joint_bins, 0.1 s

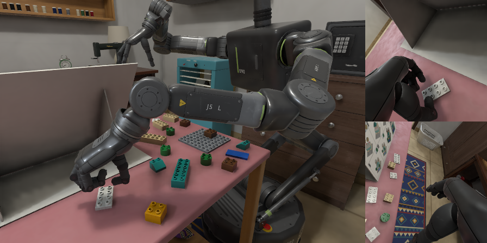R joints 106 43 -67 113 -113 98 -117, 525 -168 233, 0 0 -100, 100 0 0, 96, tips 15 -12 123, 21 106 124, 4 106 125, -13 107 122, -28 104 102. L joints 78 35 -53 63 56 -62 10, 714 272 30, 0 0 -100, -98 18 0, 18, tips 17 -23 107, 17 -69 108, 6 -43 74, -10 -41 66, -21 -39 60. Torso joints 142. Base. Camera 713 661 317, -39 -85 -36, -91 42 0

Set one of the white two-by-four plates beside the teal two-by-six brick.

128 128 128 128 128 128 128 255 128 128 128 128 128 128 128 128 128 128 128 128 128 128 128 128 128 128 128 128 128 128 44 128 127 128 128 128 128 128 128 128 128 128 128 128 128 128 128 128 128 128
